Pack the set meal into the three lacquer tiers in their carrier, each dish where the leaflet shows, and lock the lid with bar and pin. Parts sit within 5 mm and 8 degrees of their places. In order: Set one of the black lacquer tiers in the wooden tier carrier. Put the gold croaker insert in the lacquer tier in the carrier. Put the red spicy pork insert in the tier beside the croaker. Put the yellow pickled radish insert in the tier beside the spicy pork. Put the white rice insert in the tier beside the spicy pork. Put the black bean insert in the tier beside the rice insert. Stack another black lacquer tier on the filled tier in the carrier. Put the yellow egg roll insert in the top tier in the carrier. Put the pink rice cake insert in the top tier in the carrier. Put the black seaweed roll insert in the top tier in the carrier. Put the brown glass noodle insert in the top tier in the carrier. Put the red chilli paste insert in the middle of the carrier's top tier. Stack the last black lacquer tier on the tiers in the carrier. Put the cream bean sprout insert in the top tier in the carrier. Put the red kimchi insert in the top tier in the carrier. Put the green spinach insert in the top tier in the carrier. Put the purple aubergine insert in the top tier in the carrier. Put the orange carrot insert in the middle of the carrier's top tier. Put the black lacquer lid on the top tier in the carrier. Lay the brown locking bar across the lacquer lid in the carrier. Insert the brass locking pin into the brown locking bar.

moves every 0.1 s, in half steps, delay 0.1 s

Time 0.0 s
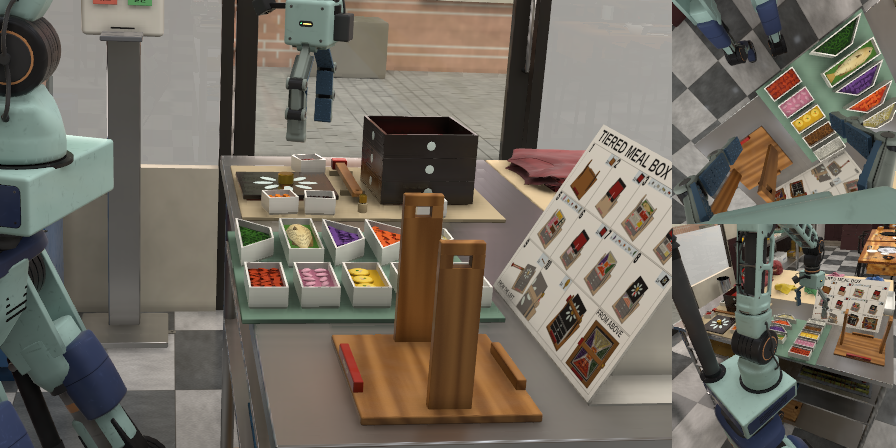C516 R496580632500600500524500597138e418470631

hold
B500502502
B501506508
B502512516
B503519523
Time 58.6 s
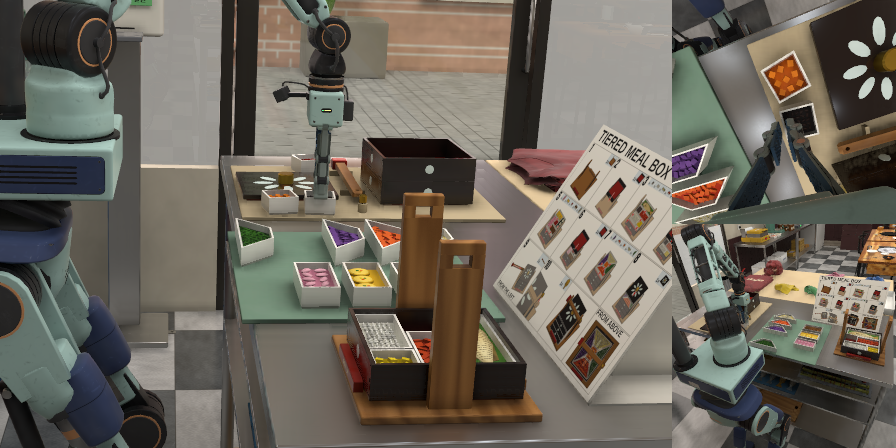C516 R501630750500600500494500600011e443498730

hold
hold
R500500500500500500489
hold
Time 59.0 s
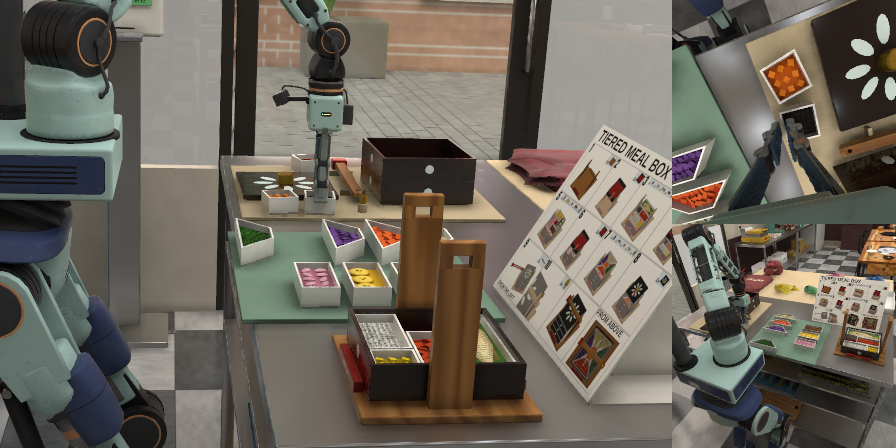C516 R501631750500600500494500600011e444499730

hold
R500498500
hold
hold
hold
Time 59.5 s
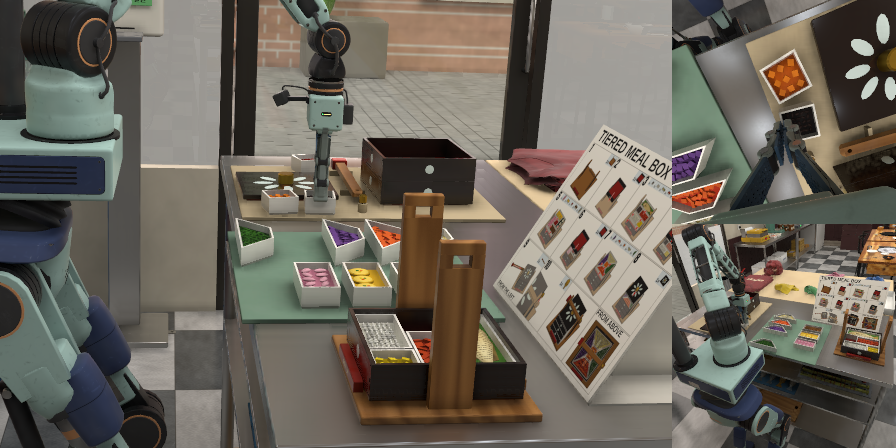C516 R501631750500600500494500600002e444499730

hold
R500486500
R500468500
R500442500
R501426492
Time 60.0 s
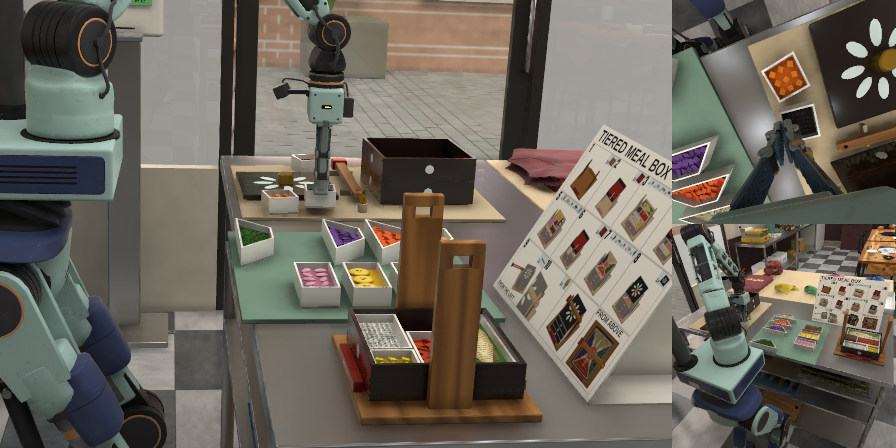C516 R501627750500600500494500600002e442497729

R504442452e480462467
R509470408500498500500
R511490384
R511494374
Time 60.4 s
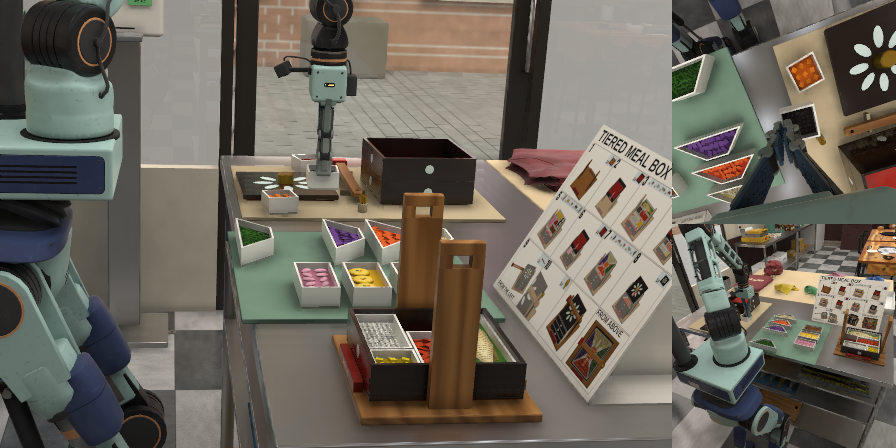C516 R503616737500600500493500600002e439489721

R511496374498498501500
R511496372
R511496374
R509496376e516490455
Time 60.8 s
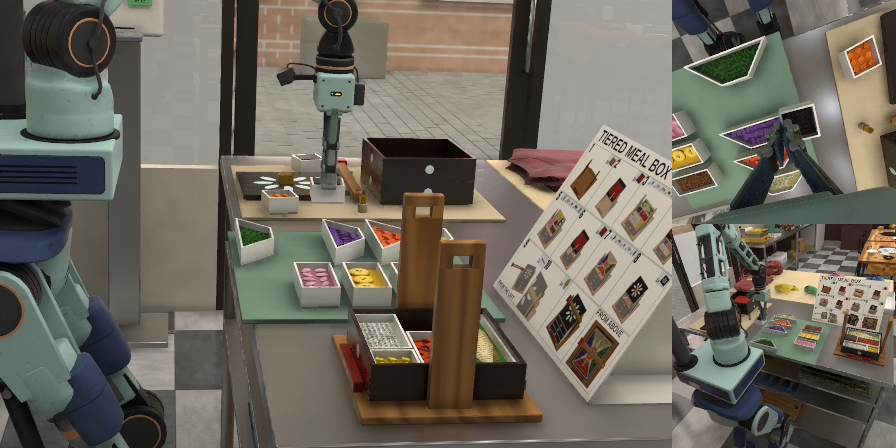C516 R505615709500600501492499600002e443483708

R509496373497498500500e519494456
R512496376e522496453
R511496374e524498452
R512496376e526502451
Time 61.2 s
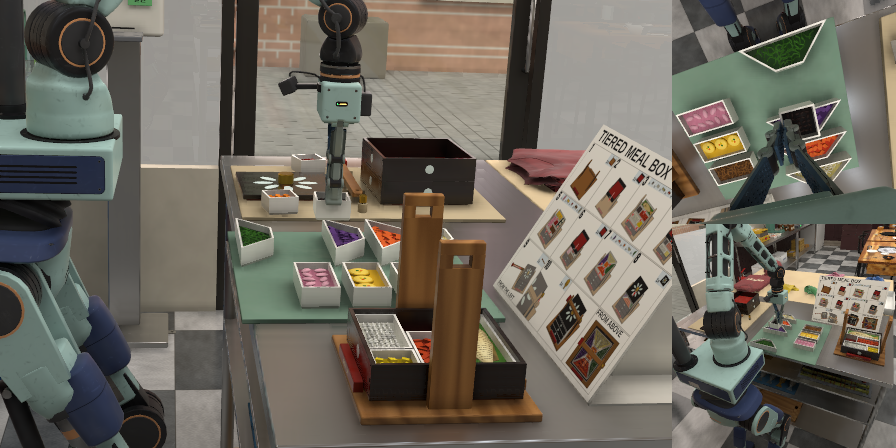C516 R507615682500600500491500600002e447481697

R512496376500498500500e528506451
R509496376
R509496373
R511496372
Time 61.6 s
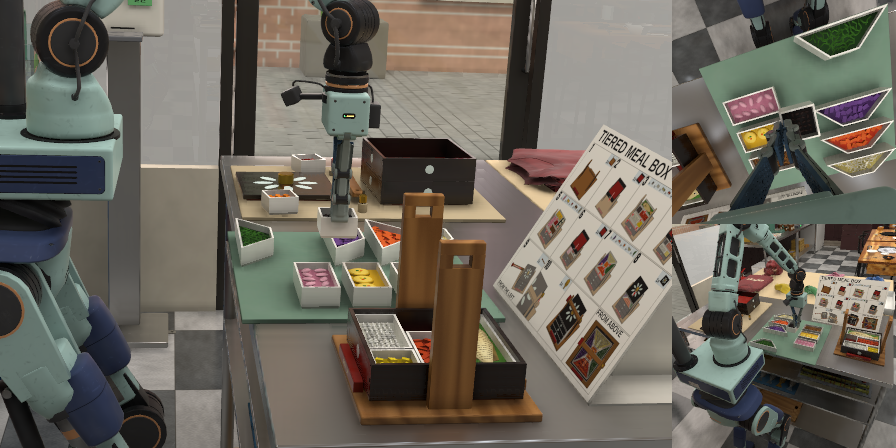C516 R509614654500600501490499600002e453482686

R510496377498498501500
R512496376
R512496376
R511496372
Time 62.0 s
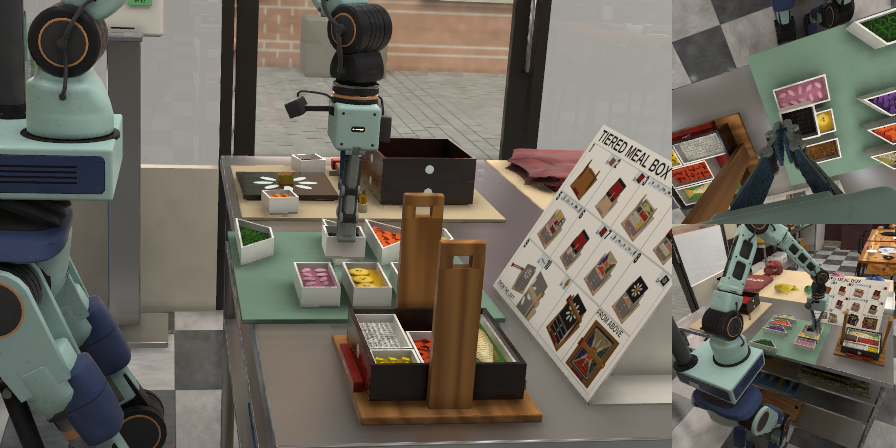C516 R511613627499600500489500599002e460486673

R511498374499498498500e530534440
R513498375
R517498377
R522498376
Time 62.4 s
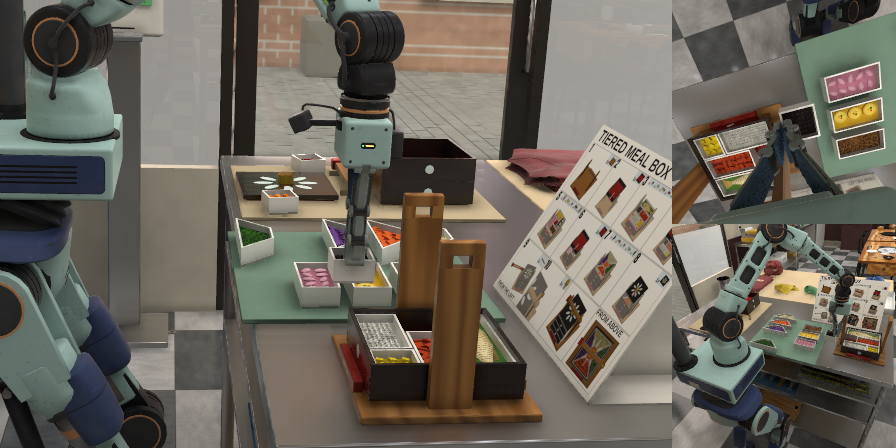C516 R513612599499600500488500599002e467494659

R541502392499498498500
R563504415
R584510459
R588516504
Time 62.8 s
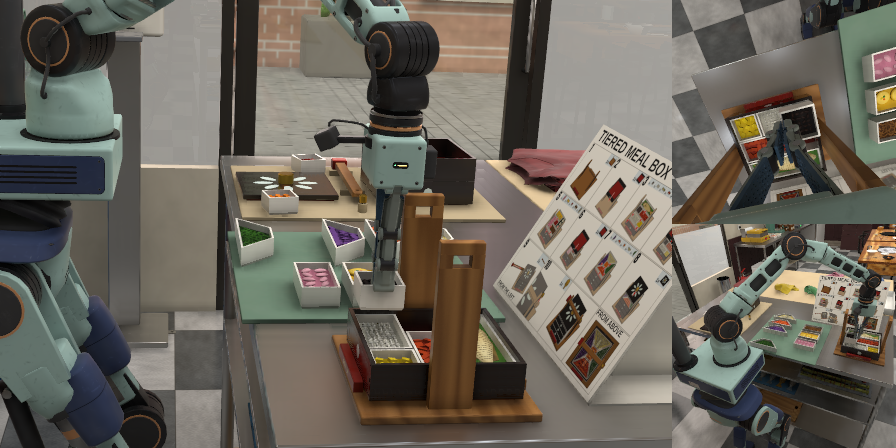C516 R524613578499600500487499599002e473508642

R570512523
R544506519499498498500
R519502508
hold
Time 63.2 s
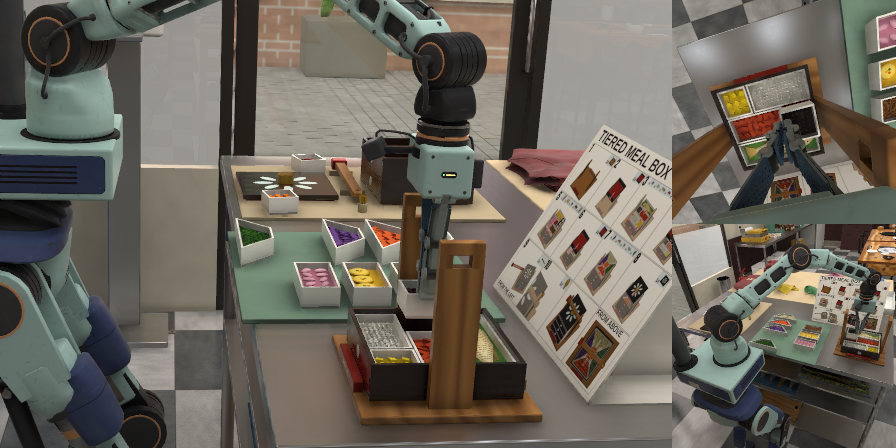C516 R537615581499600500486500599002e479518641

hold
hold
R498506501500502500500
R500514503500502497500
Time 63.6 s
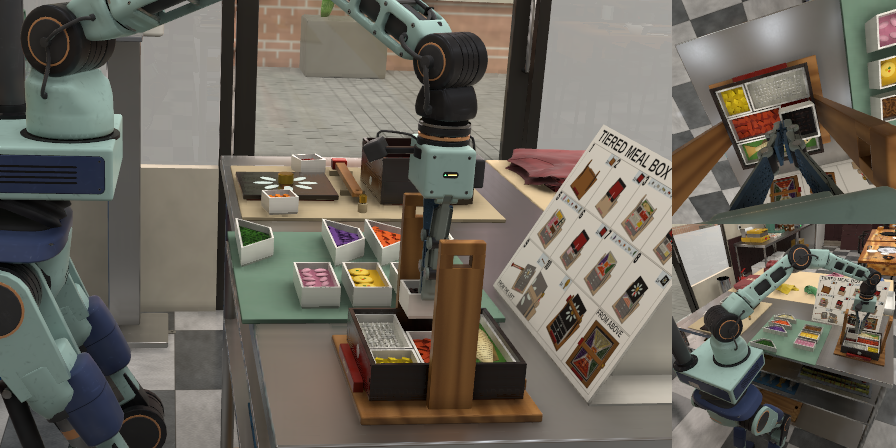C516 R537615581499600500486500599002e479518641

R499518506
R499516506
R499516506
R500520503
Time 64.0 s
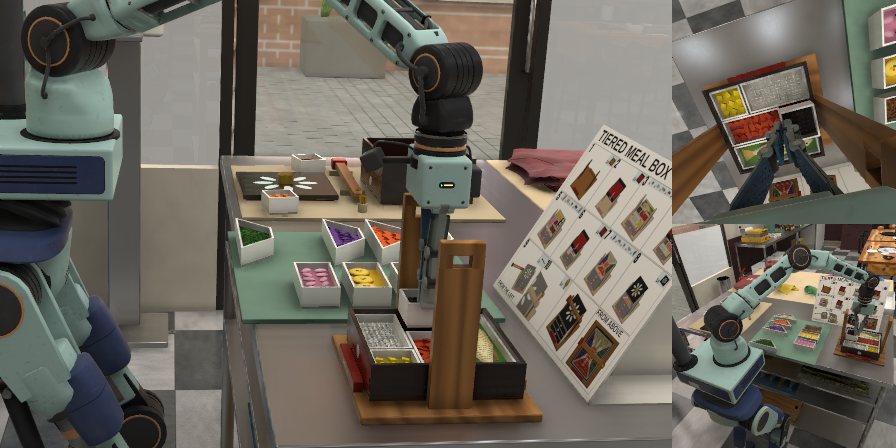C516 R537619582501600500487500599002e479518641

R501526502494500499500e510508517
R500530503489500498500
R499526506487500500500
R500516503490500500500
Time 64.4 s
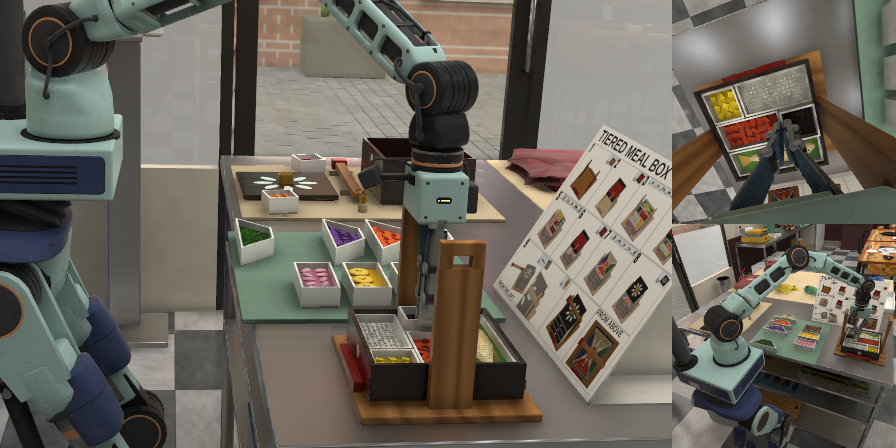C516 R536625582501600494487506599002e481520644

hold
R500502500
hold
hold
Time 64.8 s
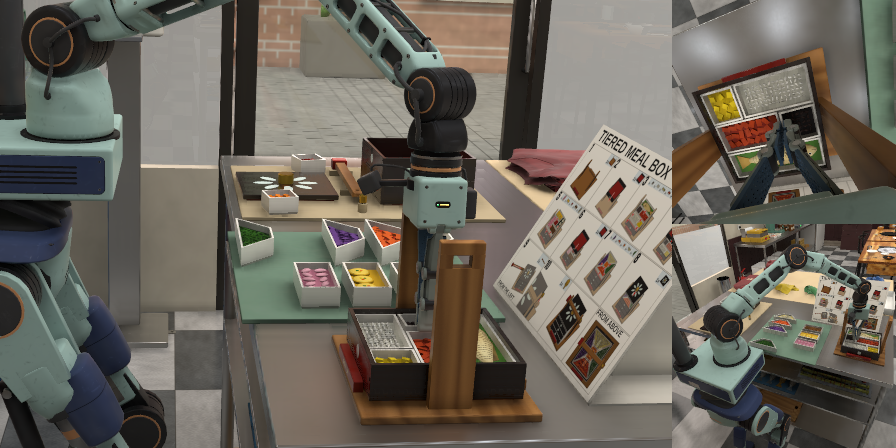C516 R536627583501600491487509599002e482520647

R500500500500500500510
R500500500500500500505
R500500500
hold
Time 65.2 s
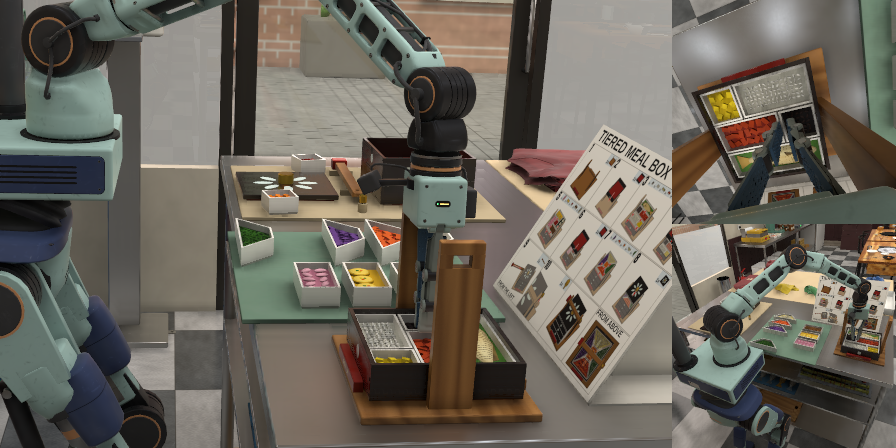C516 R537626583501600491487509599011e482520647

R500500500
R500486500
R504470499
R523460500500498500500
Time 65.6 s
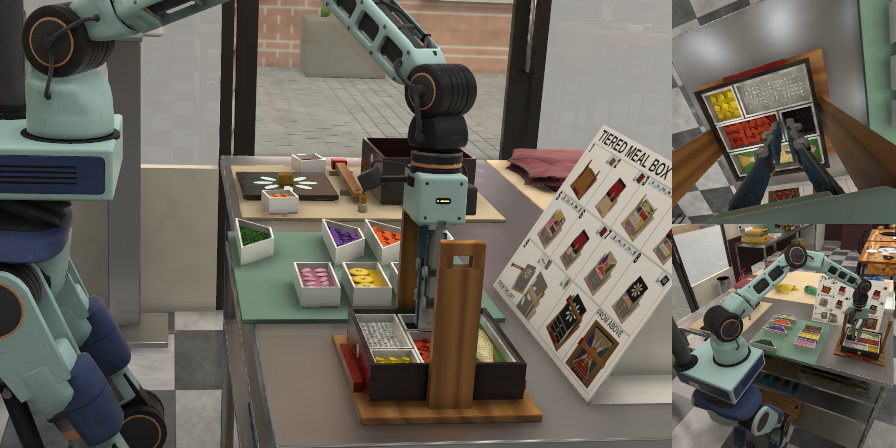C516 R537624583501600492487509599011e481519647

R546458505500494500500
R567462530500488500500
R571468562502484499500
R550476600502478499500
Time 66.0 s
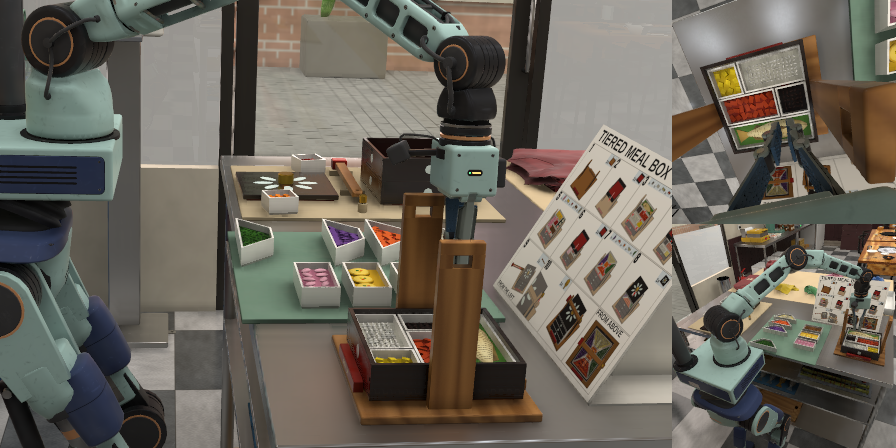C516 R548616587502600492481508598011e482521647

R515488619500472500500
R496492631500470500500
R487492632501470502500e480442580
R484494635504470502500e475448576
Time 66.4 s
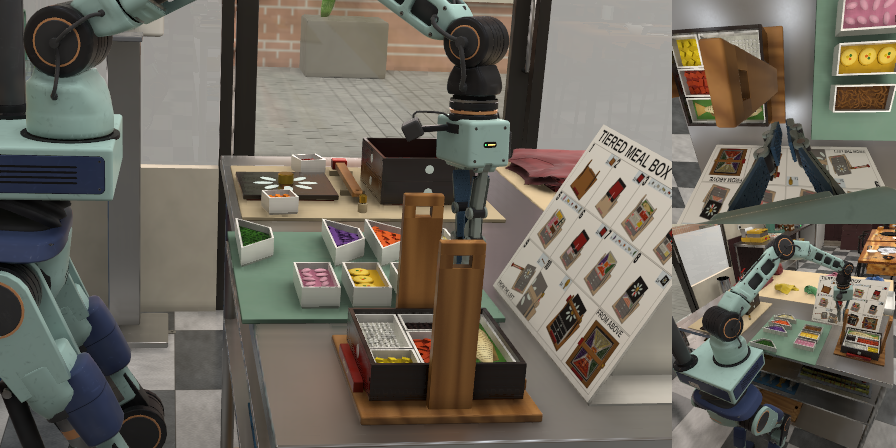C516 R551613613503600493461508592011e481512660

R484494632503472500517
R481494632501472502500
R481494632502472503500
R481494632502472503500
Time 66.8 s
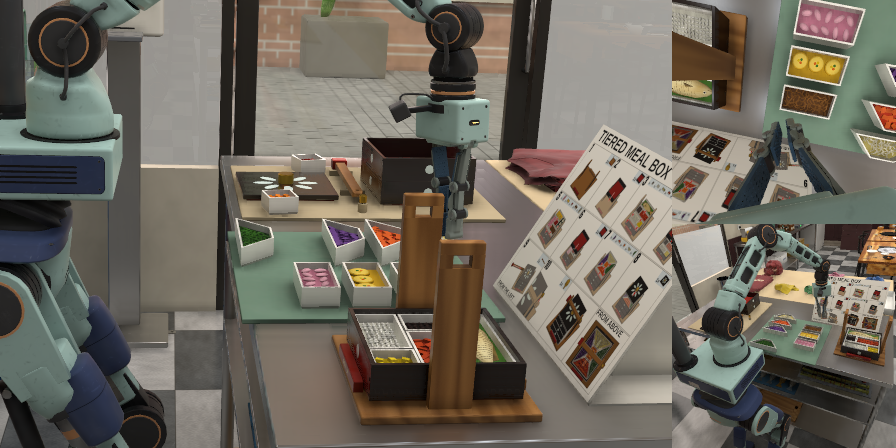C516 R547612642504600495442507581011e475501676

R480494630501470502500
R480494633501470502500e472480556
R483496633502472503500e475486554
R483496630502472503500e478490547
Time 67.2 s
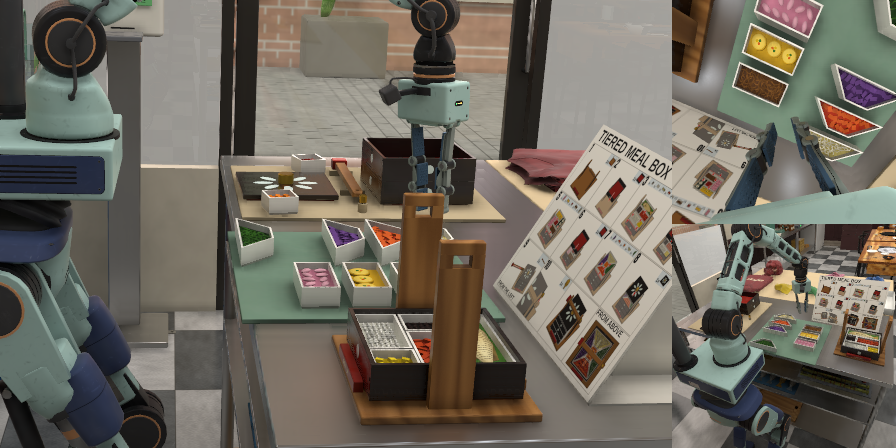C516 R543611671504600496426506567028e468495688

R481494632501472502500e476492545
R482494629501472502500e478496544
R481496634504472502500e481500544
R481496632501472502500
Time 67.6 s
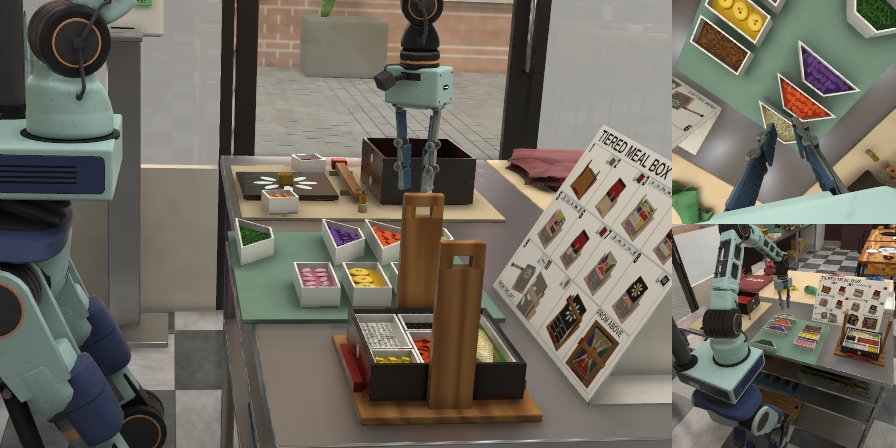C516 R539609699504600498413504549028e463493698

R482496629501472502500
R483496630501472502500
R482496629501472502500
R480496633501470502500
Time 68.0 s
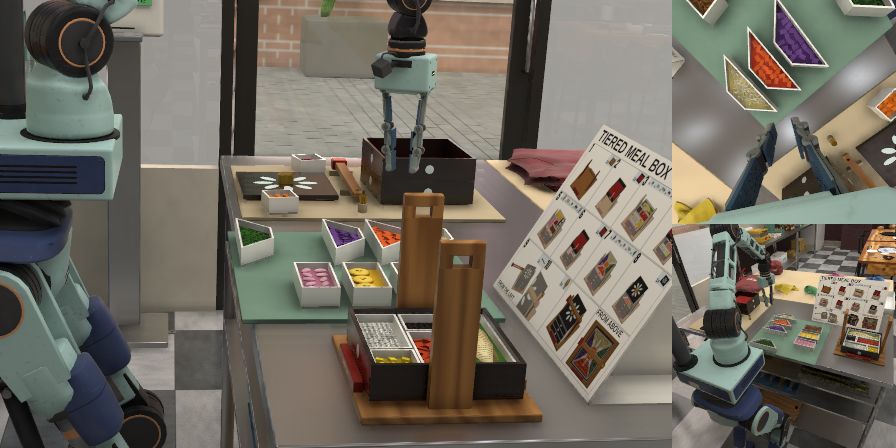C516 R536609728503600499405503530028e460495708

R480496630501472502500
R481496632501472502500
R481498632501472502500e500542553
R482502629501472502500e501552554
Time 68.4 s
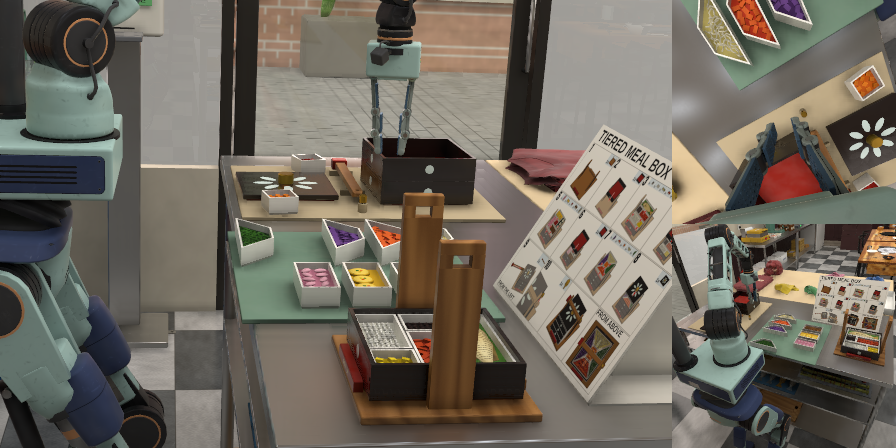C516 R531608757501600499400501509028e459501718

R481504632503472500500e505560554
R485508619503474500500e509566548
R485512604501478502500
R489512576501484502500
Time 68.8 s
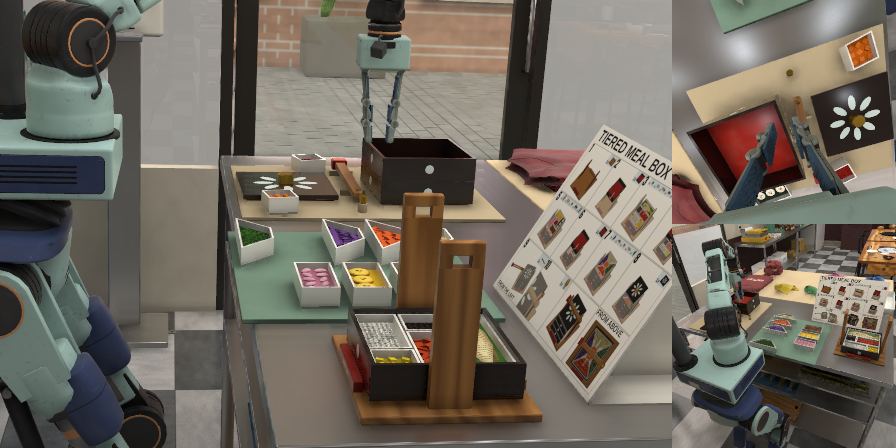C516 R528609784500600499401500488028e460515730

R495508546503490500500
R500500520
R502500506502498499500
hold
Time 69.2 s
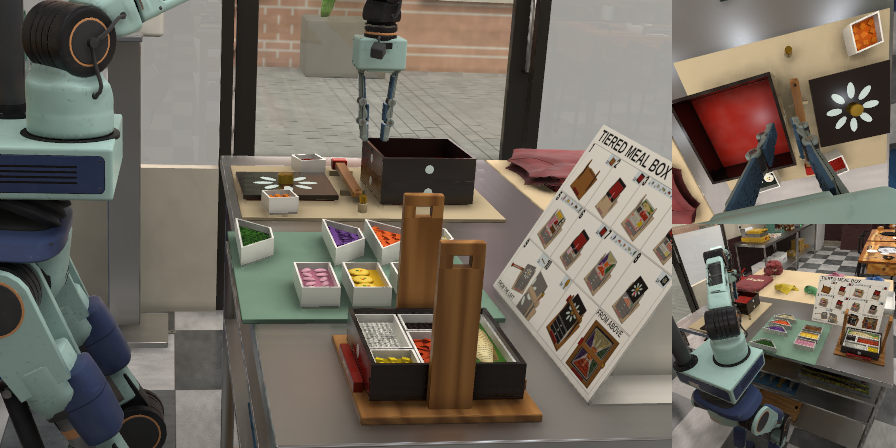C516 R526610793500600500402500482028e462525735

R500500500
R500502500
R500512500
R501526502
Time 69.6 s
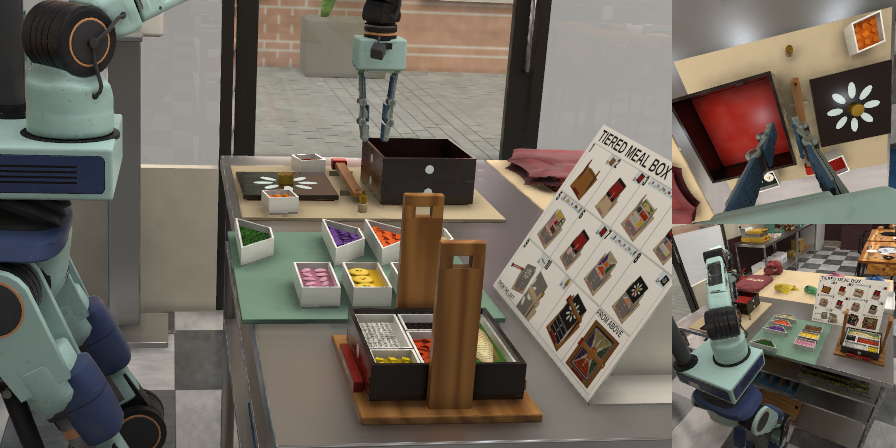C516 R527610793500600500402500481028e462525735

R501538502
R503544500
R502540499
R500534500
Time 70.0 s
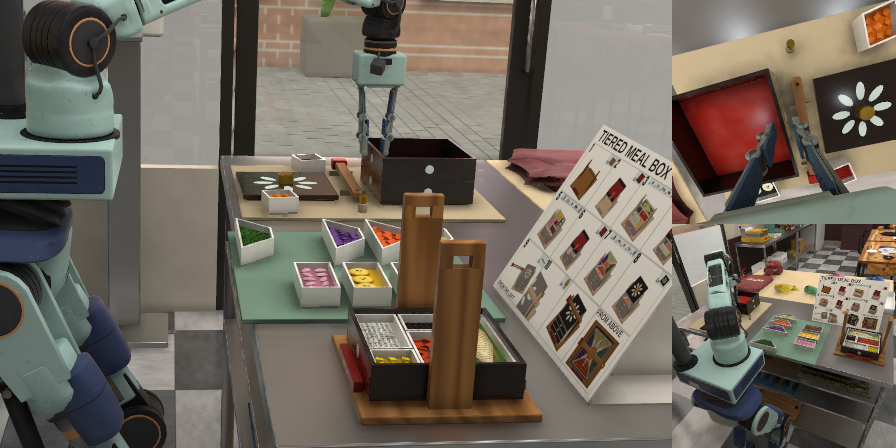C516 R527619793500600500402500481028e463528736

R498518501
hold
hold
R500500500500500500472
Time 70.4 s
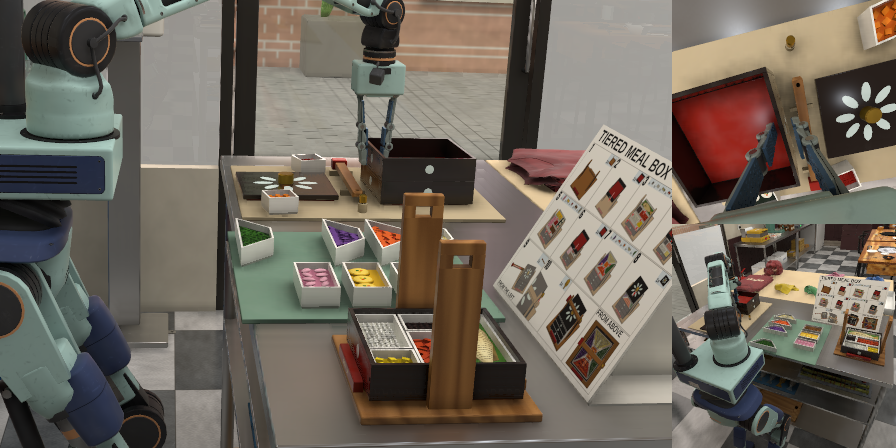C516 R527622793500600500402500481028e463530736

hold
hold
hold
hold
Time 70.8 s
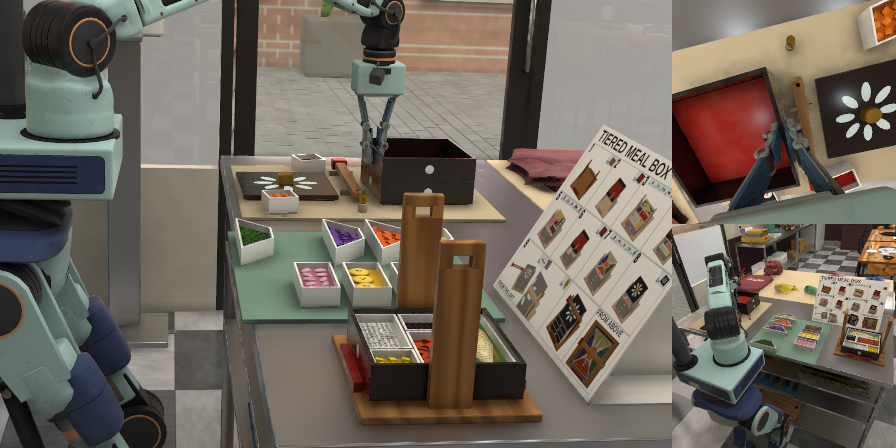C516 R527622793500600500402500481006e463530736

hold
hold
hold
R500486500
R499470496
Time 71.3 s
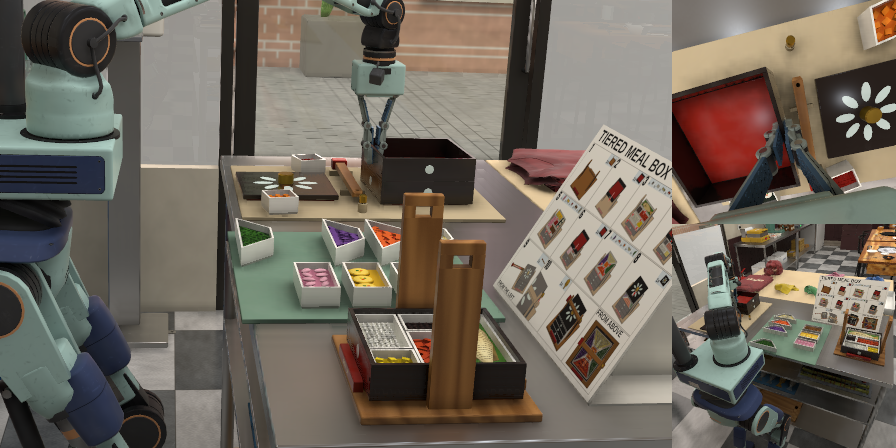C516 R527622793500600500402500481005e463530736

R491460472
R484460442502502499500
R473470410
R464484389499502498500e463394450
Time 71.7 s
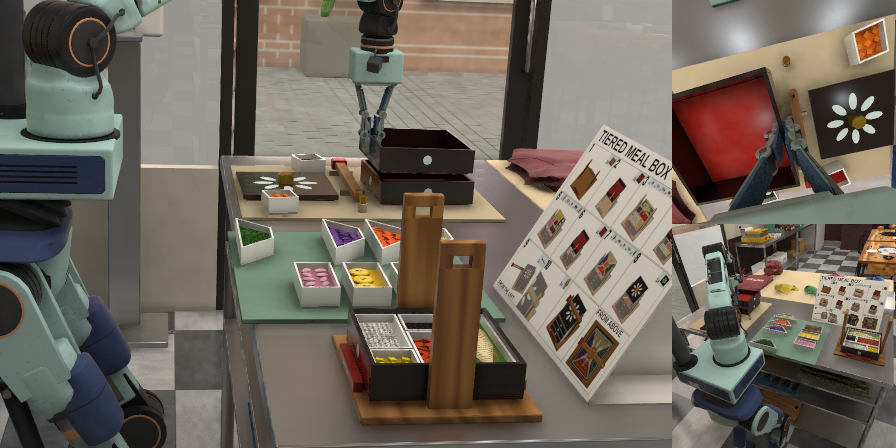C516 R524615784500600501402500482005e461519733

R460494377e462408449
R460498377497502500500
R462500376497504500500
R462498376
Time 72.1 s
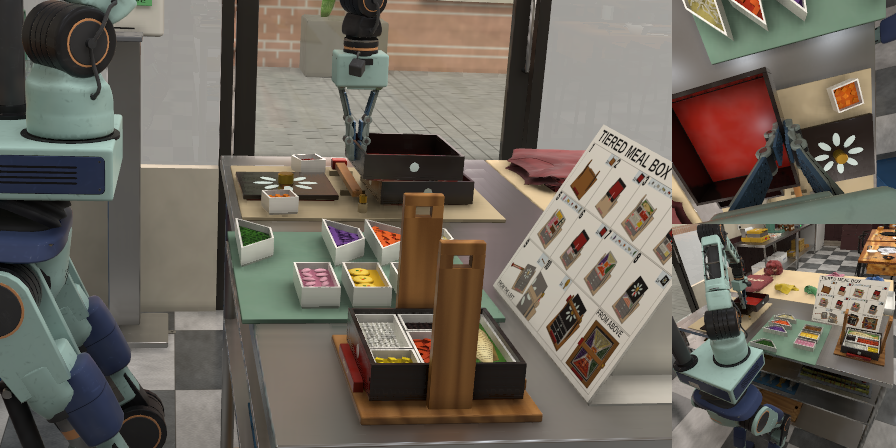C516 R516614758501600501401501484005e453498721

R462498376498502501500
R461498379498502501500
R461498379497504500500
R463498378e473462450
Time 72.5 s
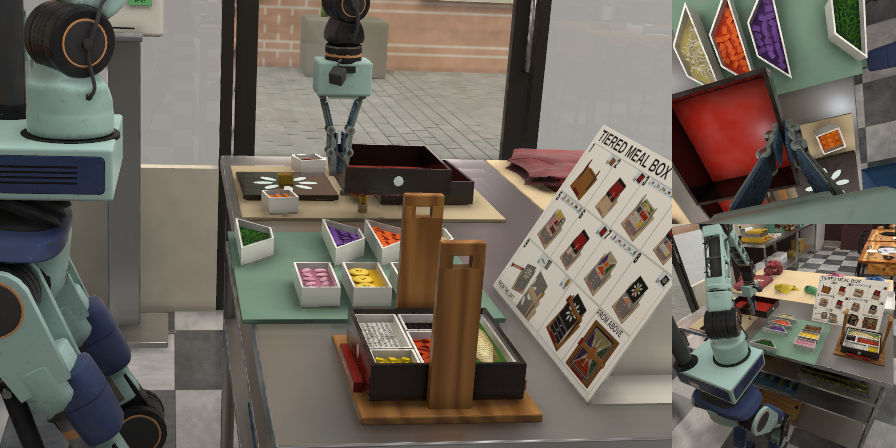C516 R507614731501600501401501486005e448486707

R464498379e476468451
R463498378498502501500e475472446
R464498379499504498500e475476446
R462498376499504498500e476476448
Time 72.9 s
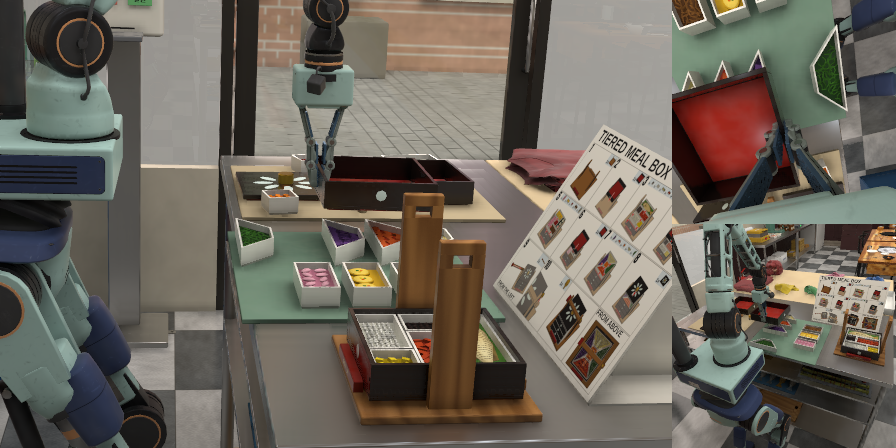C516 R499614705501600501401501487005e443478695

R462498376e477480450
R464498379497502500500
R464498379497504500500
R465498376
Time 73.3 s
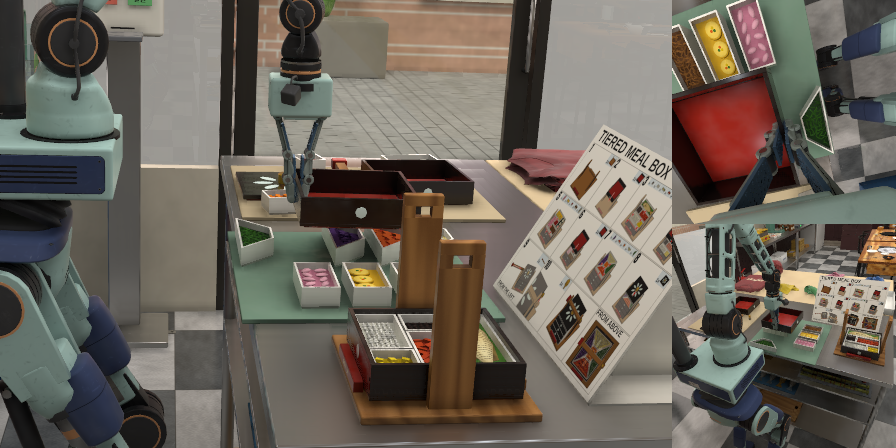C516 R491613678501600501401501489005e438474683

R464498379499502498500
R464498379497504500500
R462498376
R466498375499502498500
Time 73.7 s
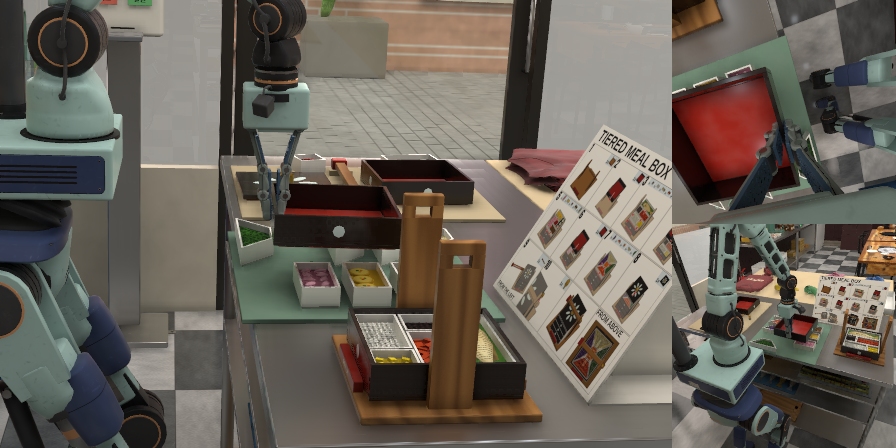C516 R482613652501600501400501492005e435472673

R468498374499504498500
R473500378
R479500376497502500500e523514458
R488500374
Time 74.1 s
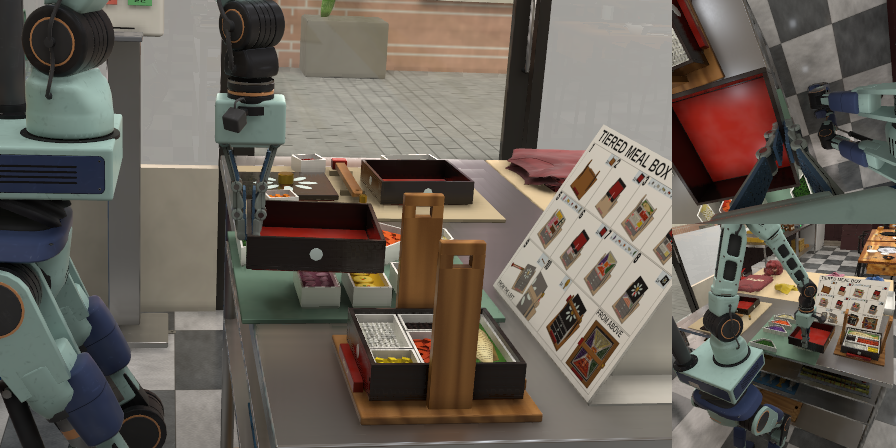C516 R475613625501600501400501493005e436473663

R498500374499504498500
R506502375
R513506370
R516512378498502497500
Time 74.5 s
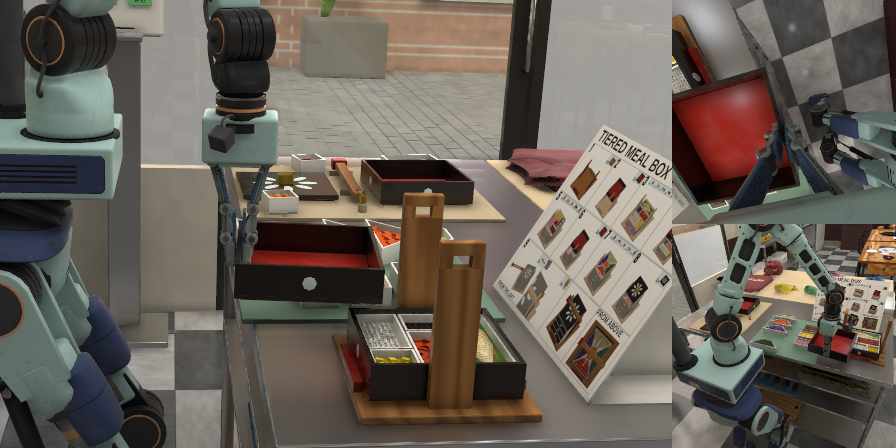C516 R475614597501600501400501495005e443479650

R517514390
R519514403498502497500
R518510431e509532456
R514506459e502520473
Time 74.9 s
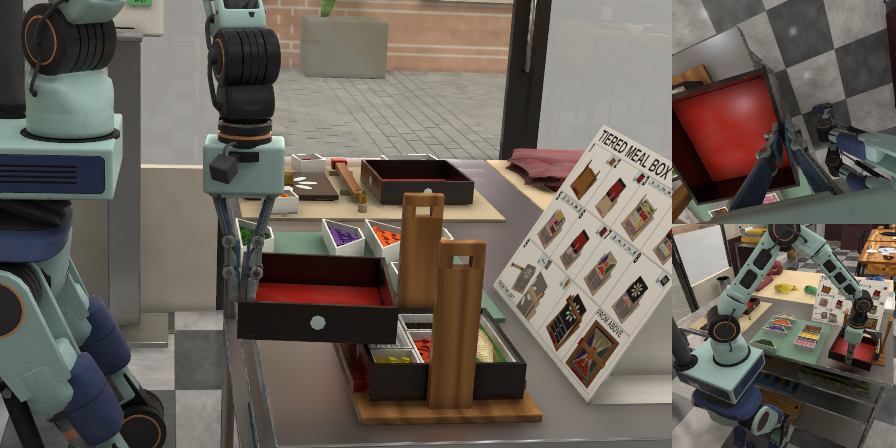C516 R478617574501600501400501497005e449489635

R508502484e499506488
hold
R500498500499502498500
hold
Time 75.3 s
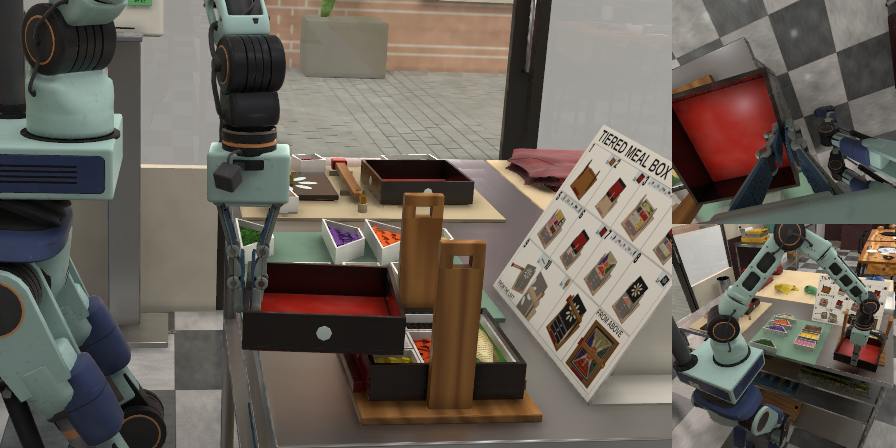C516 R480618570502600500400502497005e450492631

hold
R511498504
R520498507
R528498511
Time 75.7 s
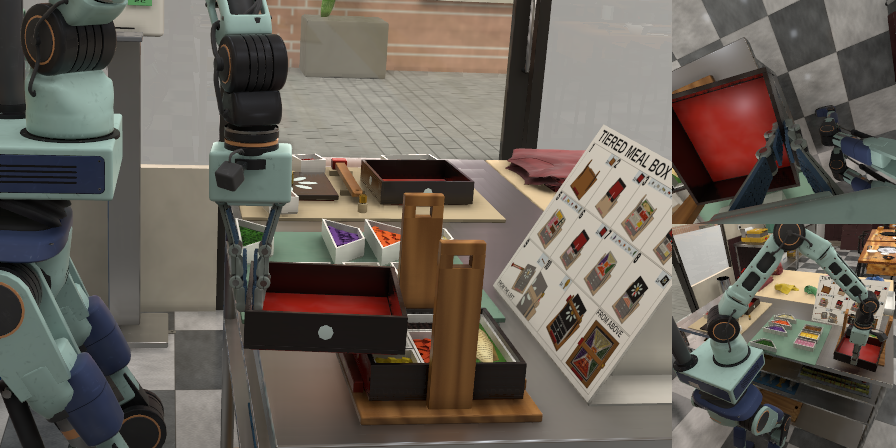C516 R481618571502600500400502498005e450492632

R531498512500500497500
R534498502500496497500
R536500491500490497500
R554502485500488497500
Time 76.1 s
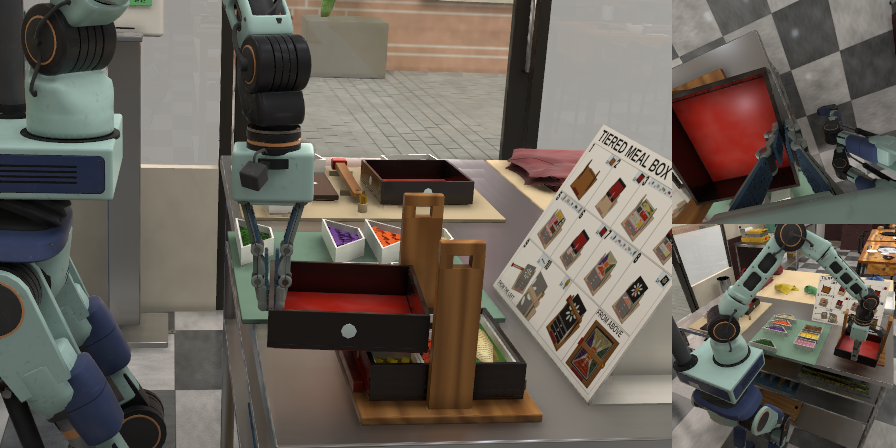C516 R488618572502600500400502495005e453493632

R570502487500488497500
R585500496499492498500
R592500506
R579500508
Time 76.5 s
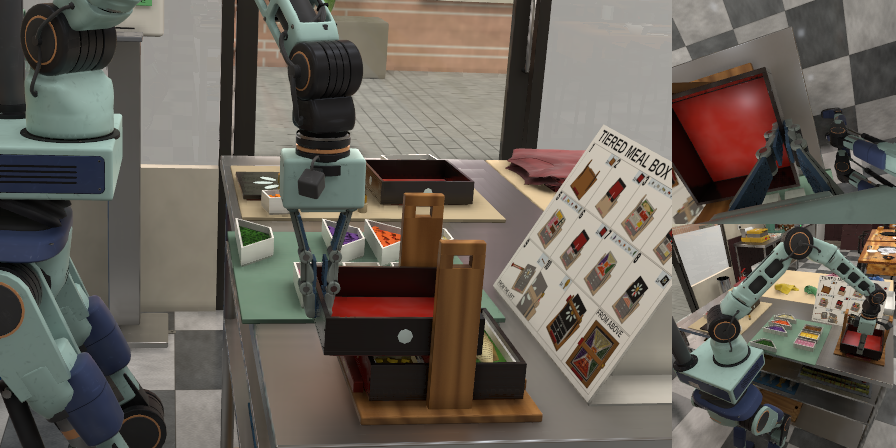C516 R504618570502600501401502488005e459500630

R562500509
R531500504
hold
R499496498500498497500
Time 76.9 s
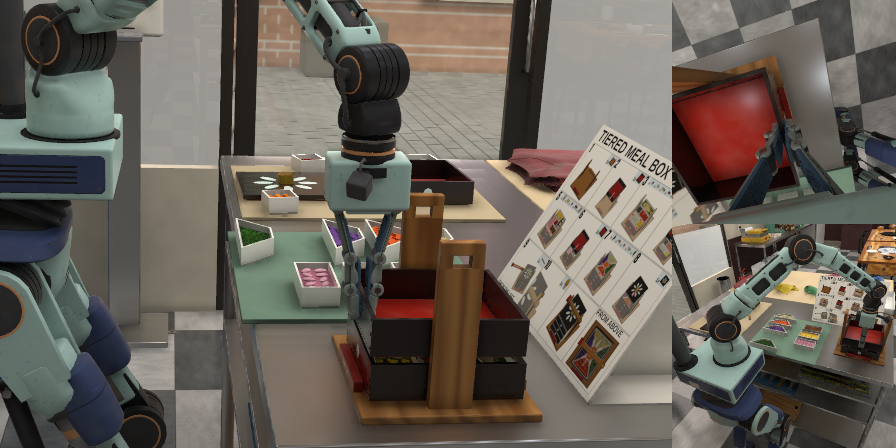C516 R515619571502600500401502488005e465506630

hold
R500498500
R500500500
R500504500
R499508498500500497500
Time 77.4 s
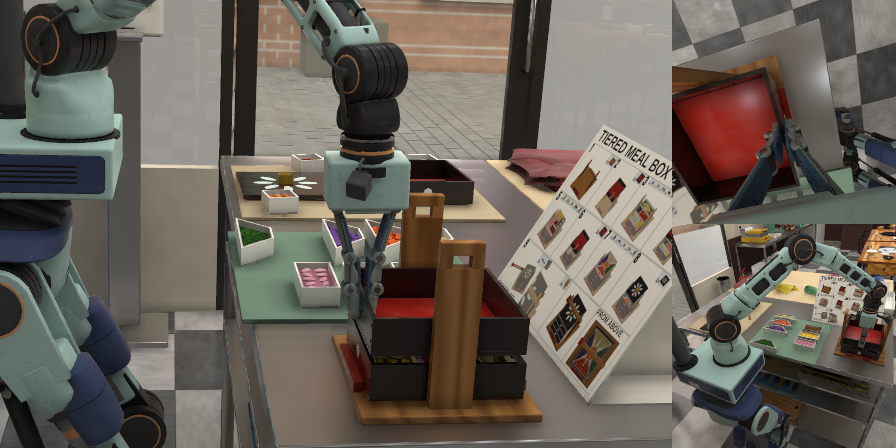C516 R515619571502600500401502487005e464506630

R500508500
R500506500
R501502502502500499500
R503502500
